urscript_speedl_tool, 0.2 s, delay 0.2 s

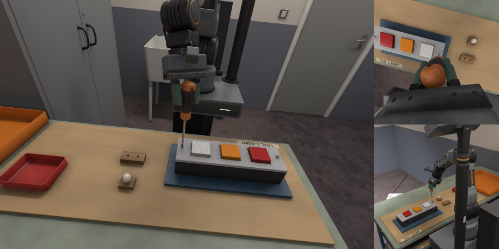R 16 223 418, 13 92 -36, -94 0 -35, 32. Base. Camera 461, 5 58 81, 100 -8 0

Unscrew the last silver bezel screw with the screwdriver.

speedl(in_tool([0.000, 0.016, 0.002, 0.79, -0.02, -1.94]), a=5)
rq_move(252)
set_base([0.000, 0.000, 0.00])
